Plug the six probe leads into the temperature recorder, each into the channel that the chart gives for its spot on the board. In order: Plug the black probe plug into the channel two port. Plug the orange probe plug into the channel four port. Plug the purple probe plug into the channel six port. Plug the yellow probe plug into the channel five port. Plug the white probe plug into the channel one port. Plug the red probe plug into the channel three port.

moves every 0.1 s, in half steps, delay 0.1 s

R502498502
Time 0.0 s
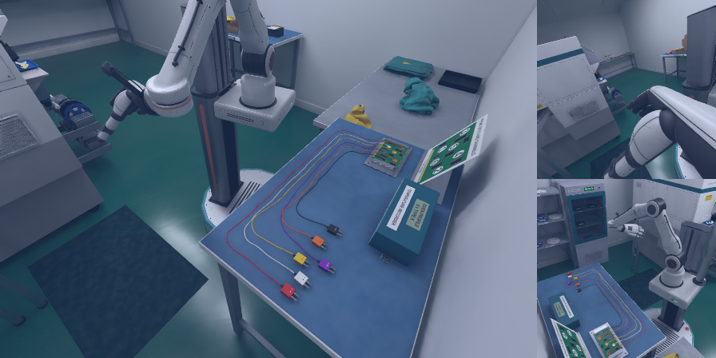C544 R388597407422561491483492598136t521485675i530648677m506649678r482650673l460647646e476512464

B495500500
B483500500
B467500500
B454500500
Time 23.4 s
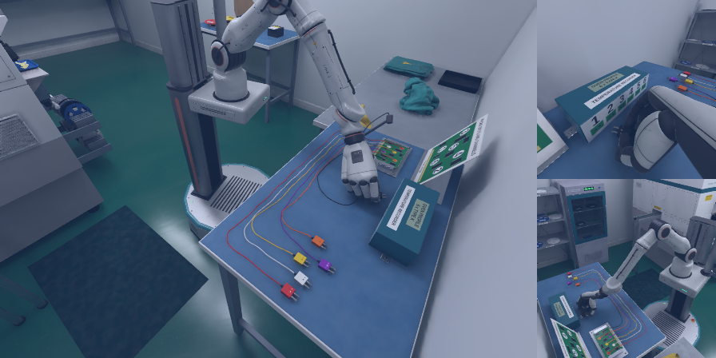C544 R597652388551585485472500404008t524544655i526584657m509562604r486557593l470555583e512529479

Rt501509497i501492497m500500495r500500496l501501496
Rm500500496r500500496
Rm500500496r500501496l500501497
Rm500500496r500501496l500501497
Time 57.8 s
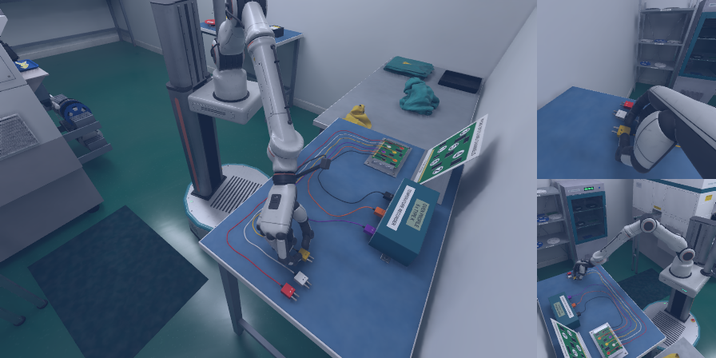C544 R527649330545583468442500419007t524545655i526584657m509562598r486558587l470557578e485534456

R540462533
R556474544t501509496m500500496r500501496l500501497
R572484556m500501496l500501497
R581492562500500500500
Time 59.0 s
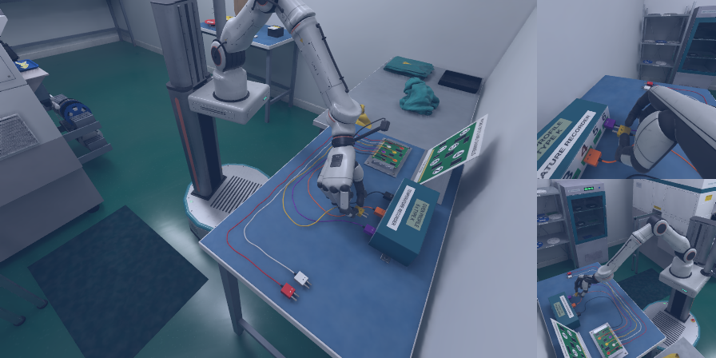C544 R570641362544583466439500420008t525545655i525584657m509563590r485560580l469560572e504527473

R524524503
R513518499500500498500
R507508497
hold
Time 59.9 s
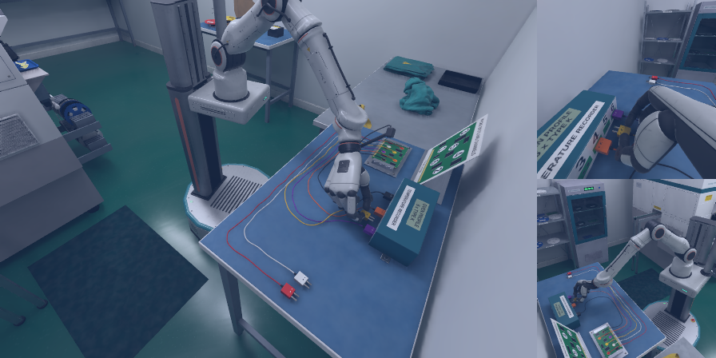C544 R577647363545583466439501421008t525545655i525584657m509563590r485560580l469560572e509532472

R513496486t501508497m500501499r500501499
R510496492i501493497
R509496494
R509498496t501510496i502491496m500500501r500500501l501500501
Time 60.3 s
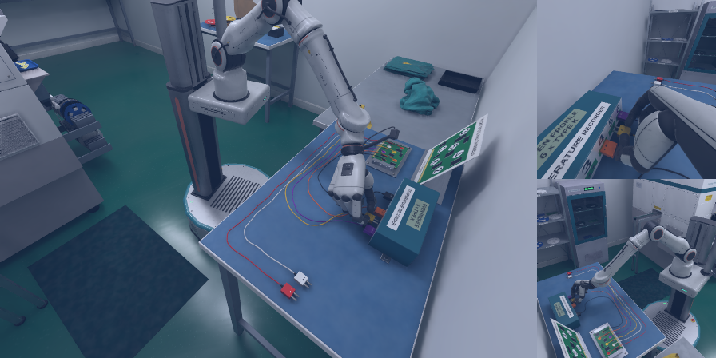C544 R580647360546583468442501419009t525544655i525584657m509564589r486561579l469560572e509534470

R507498497t501516493i503486493m500499502l501499502
Rt502520491i504482490l501499501
R504496499i503481490m499500500
Rt502520490i503480489m500501499r500500499l500500499
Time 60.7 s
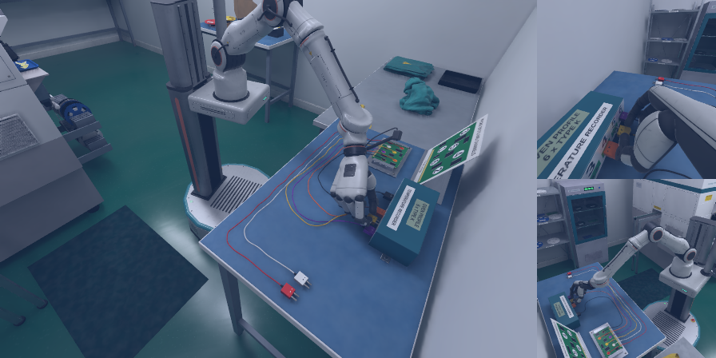C544 R581647360546583468442501419008t525545655i526585657m509563591r486561581l469559573e510536470

R506498499
R506498499r500501499
R509498498
R509498498
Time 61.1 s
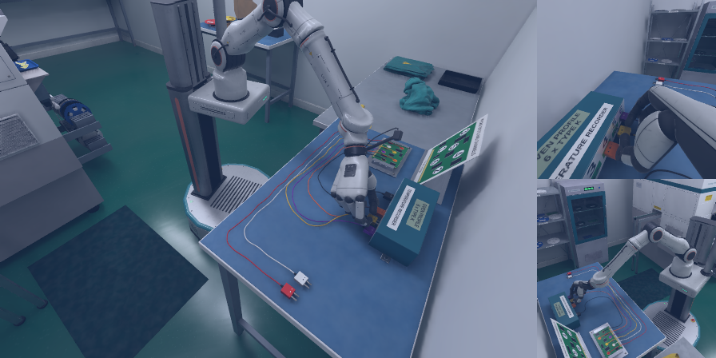C544 R581647359546583468442501419008t524545655i525585658m509564590r486561580l469559572e510536470

R506498499
R506498499
hold
R506498499
hold
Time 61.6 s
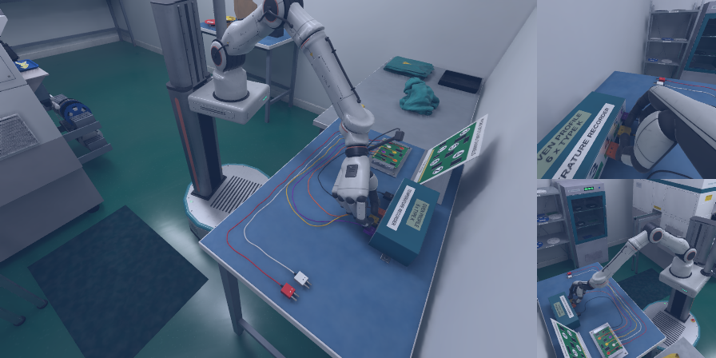C544 R582647359546583468442501419008t524545655i525585658m509564590r486561580l469559572e511537469

hold
R504498503t502511496i502489495
R501498504t501500500i500499500
R499498506t500499500i500501500
R496496507t500498500i500502500
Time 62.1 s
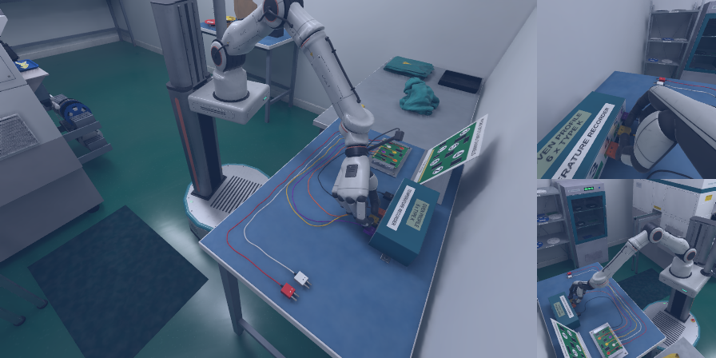C544 R582647359546583468442501419008t524545655i525585658m509564590r486561580l469559572e511536470

R489496514502502502500t500497500i500503500
R479498520503506505500t500505499i500498498m499498516r500496514l501497513
R480508518501506504500t500507499i500498499
R485518513501506504500i500498499l501498510
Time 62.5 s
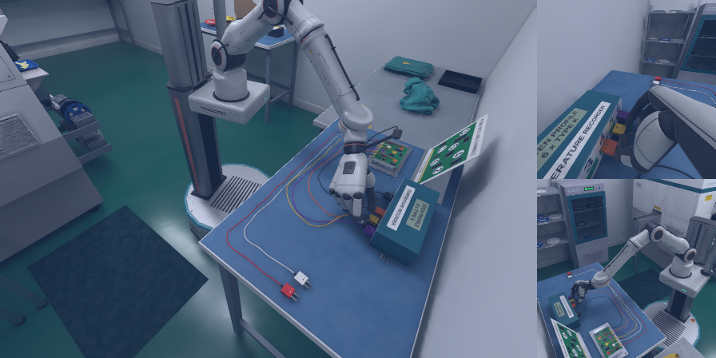C544 R580647362544584467440500420007t524546655i525586657m509562598r486558587l469556579e510535471

R492516509t500504500
Rm500500501
Rt500502500
Rt500499500
Rt501503498i501495498m500500499r500500499l501500499
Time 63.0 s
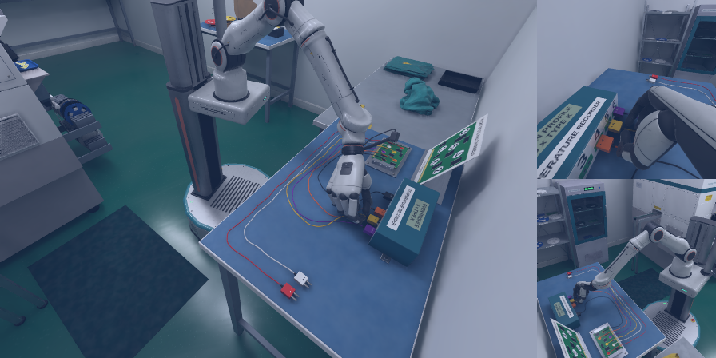C544 R578650363542585467438500421001t524551655i525586657m509561605r486557593l470556585e511535471

Rt500501500i500498500m500501500r500500501l501500500
Rt500502500i501495500
R500498500t500502499i500497499r499500500l500500499
R502498498t501508497i502492496m500500496r500500496l500500496
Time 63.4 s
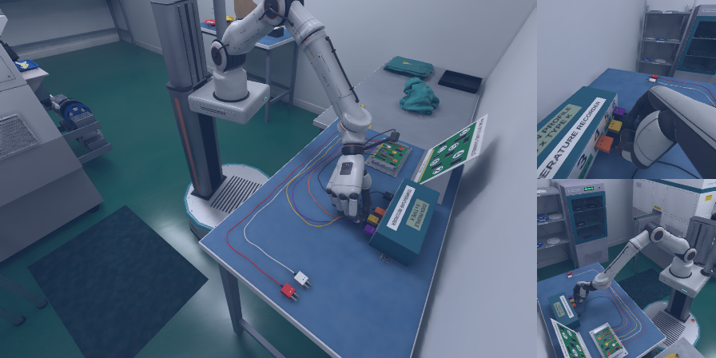C544 R578650363542585467438500421000t525553654i526582657m509562605r486557594l470556585e511535471

R507498495t500499500i500499500m500500501r500500499l500499500
R514496493t500501500i500497500m500500499r500500499l500500499
R517496489t499496502i499503502m500500503r500500503l500500503
R523494487500500500500t501499501i500501501m500500499r500501500l500501500
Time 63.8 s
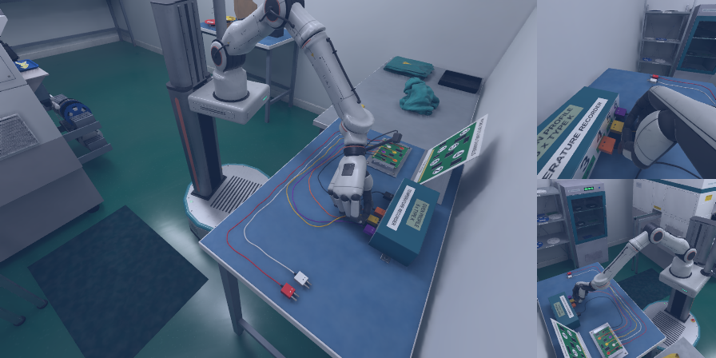C544 R579650362541585467438500422000t524556653i526578654m509562604r486557592l470555583e512536470

R525496487t501500501i500500501m500500496r500501497l501501497
Rr500500496
Rm500500495r500500496l501501496
Rm500500496r500500496l500501497
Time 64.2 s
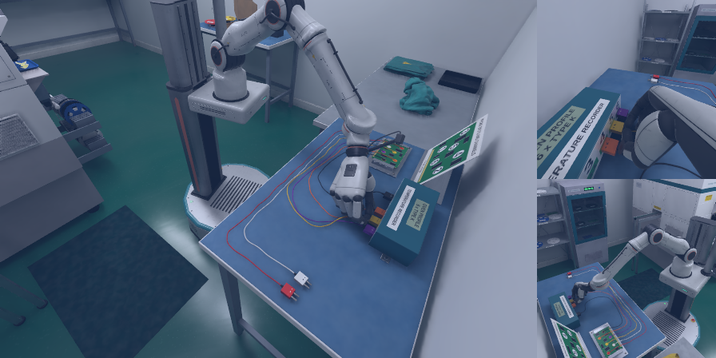C544 R580650361541585467437500422000t523556653i527578653m509562600r486557590l470556581e512538470

hold
R511496498t502500500i500501502
R501496506t501498501i499502503m500500503r500500503l500499502
R494494509t501492501i499508502m500500507l501498505
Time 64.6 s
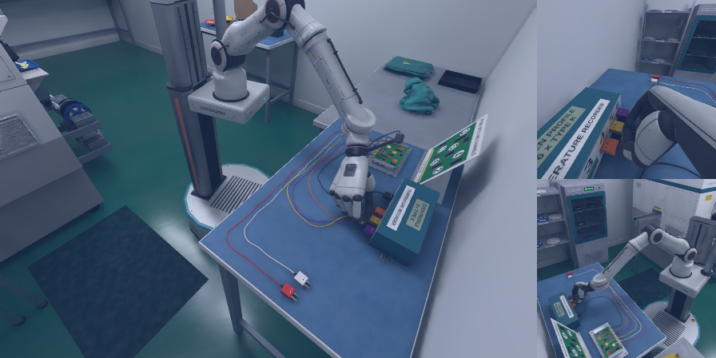C544 R580650361542585467437500422000t524556653i526578654m509562597r486558586l470557578e512538470

R494490509t500486501i498513501m500500508l500498506
R491480506m500499505r500500503l501499504
R488468508m499500502r500500503
R478464499r500500503
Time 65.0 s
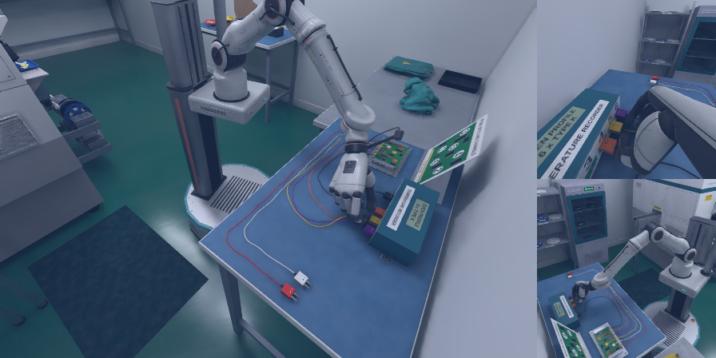C544 R579647363541585467438500422012t524543654i525591656m509561605r486557591l470555584e511535471

R464466488r500500502
R446474474
R434486462
R422496451
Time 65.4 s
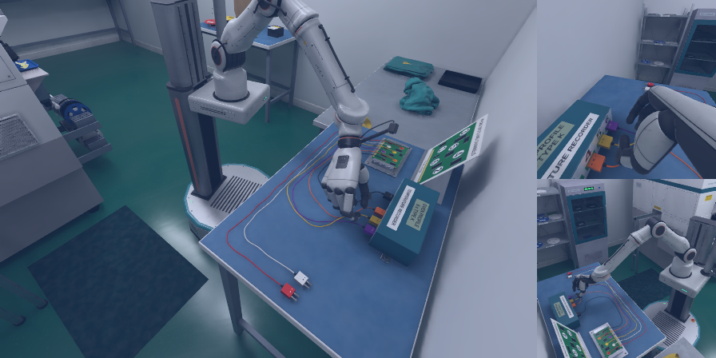C544 R570641358541585467438500422014t524541654i525592656m509562605r486557593l470555584e506530472

R416498443498498498500
R416498441
R414500443
R414500443498500500500
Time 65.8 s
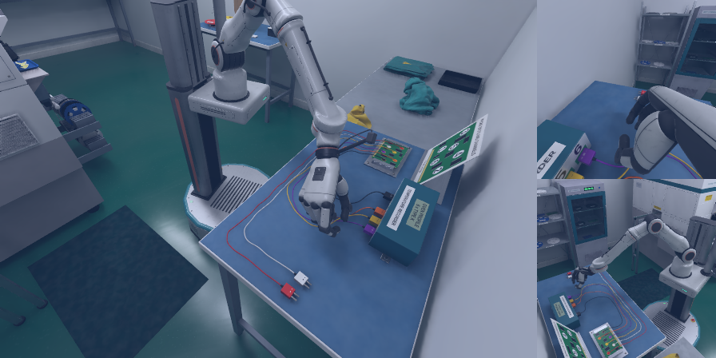C544 R553641346543584468439500421014t524542654i525592656m509562605r486557593l470555584e498529466

R412498441
R416498443498500500500
R416498443498500500500
R425502449
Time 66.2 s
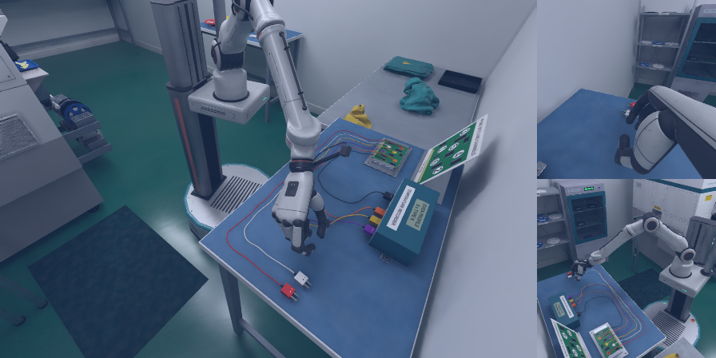C544 R534642332543584468440500420014t524542654i525592656m509562605r486557593l470555584e489531460

R434504453498500500500
R450510465498500500500
R465514474
R479516483
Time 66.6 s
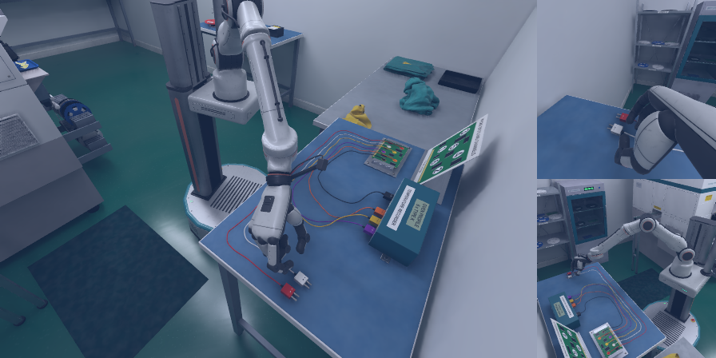C544 R521644322544584468440500420014t524542654i525592656m508562605r486557593l470555584e483534454

R489514492
R498506498
hold
hold
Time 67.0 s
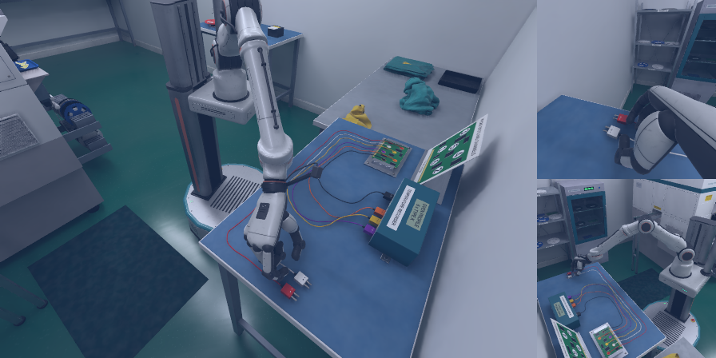C544 R519647320544584467440500420014t524542654i525592656m508562605r486557593l470555584e482537452

hold
R505498497498502498500
R512500492498506498500
R519504490500508500500
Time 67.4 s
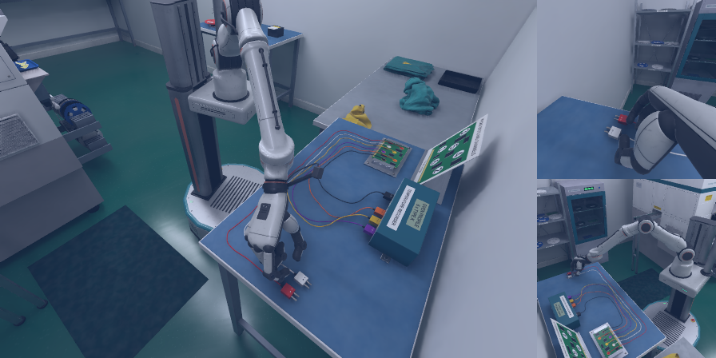C544 R520647319544583466439500421014t524542654i525592656m508562605r486557593l470555584e482538452

R521508488500508500500
R519512490500508500500
R514512491
R507512495
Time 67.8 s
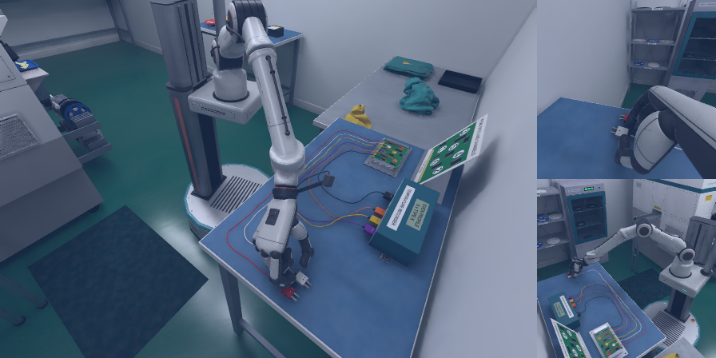C544 R524650317542583464434501424014t524542654i525592656m508562605r486557593l470555584e486543450

R502510498t500503500i500498500
R502506500t500505500i500496500
R500502502i500496500
Ri500495500
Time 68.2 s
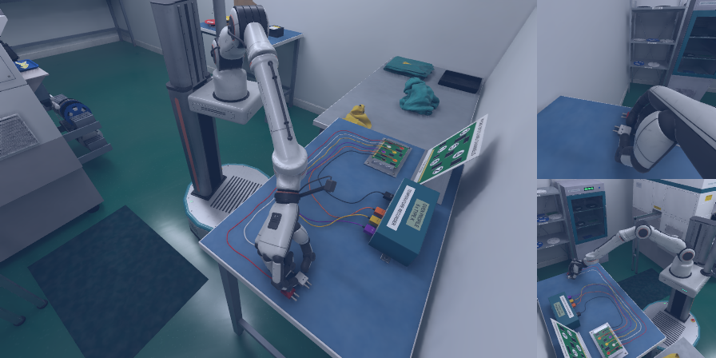C544 R525652316542583464434500425010t524545654i525590656m509561605r486557593l470555584e487545449

Rt500502500i500495500
R500498502i500495500
Rt500498500i500499499
Rt501501499i501497498m500500499r500500499
Rt501504498i501495497m500500496r500500496l500501497
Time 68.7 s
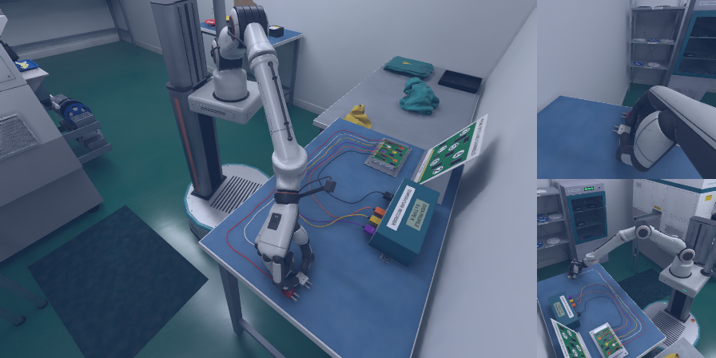C544 R525652316542583464434500425007t524546655i525587657m509561605r486557593l470555584e487546448

Rt501507497i501492497m500500495l501500496
R501490504m500500495r500500496l501501496
R503484507m500500495r500500496l501501496
R506472509m500500496r499500496
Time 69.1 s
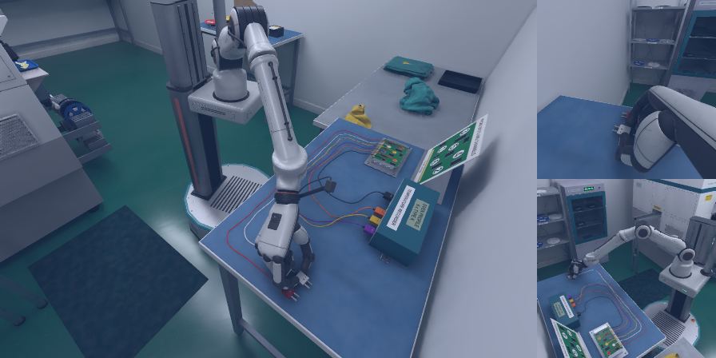C544 R525652316542583464434500425007t525546654i525586656m509561600r486557590l470556581e487545449

R511464517m500500496r499501496l500501497
R523458527m500500496r500501496l500501497
R534460542m501500496r500501496l500501497
R549470557m501501496r500501496l500501497
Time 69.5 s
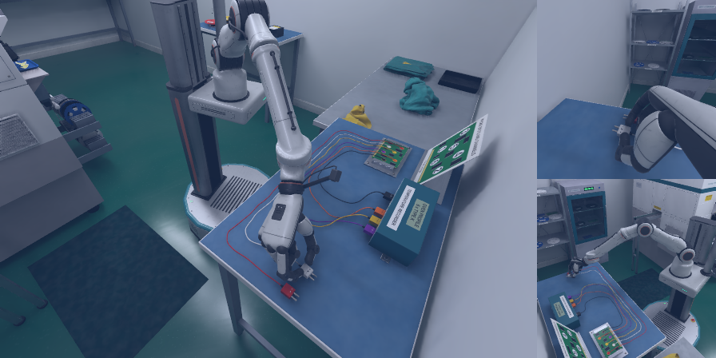C544 R528645319542583464434500425007t525546654i525586657m509562594r486558584l470557577e488540452

R559484568
R567494578m500502498r499502498l500501498
R573496583
R574498585500498500500
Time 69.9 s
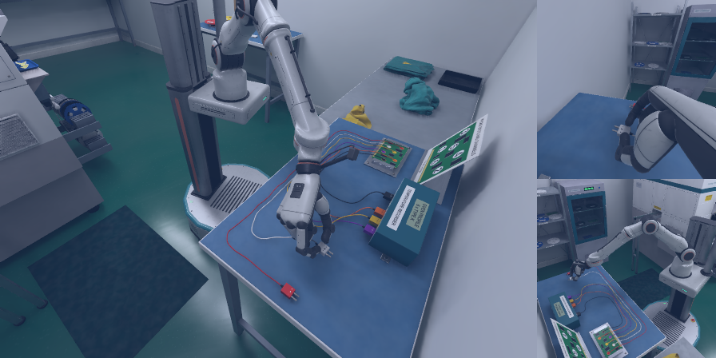C544 R541641333542583463434500425008t525546654i525586657m510563590r486559581l469559573e493532460

R574500585m500501499r500502499
R574498585500496498500
R573498583
R572498585502496500500
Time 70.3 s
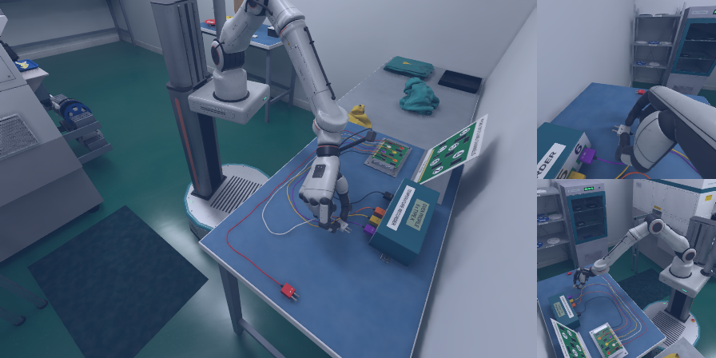C544 R557641351543583463435500424008t525546654i525586657m510564589r486561580l469559573e499528469

R574500583502496500500
R574498583500496498500
R574498585
R573498583502496500500
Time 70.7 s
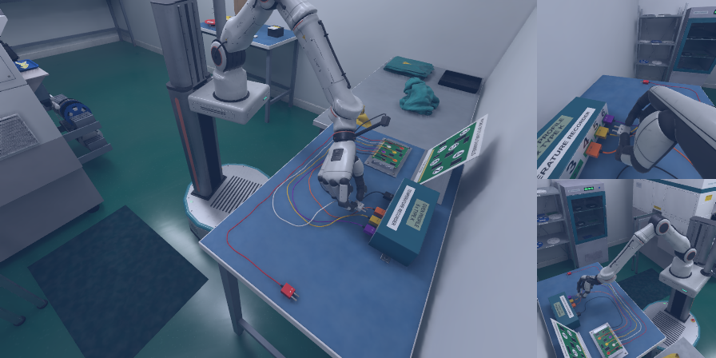C544 R573641369544582464437500423008t525546654i525586657m510564589r486561580l469559573e506525477

R573498581502496500500
R571498578500496498500
R565500571
R559506559
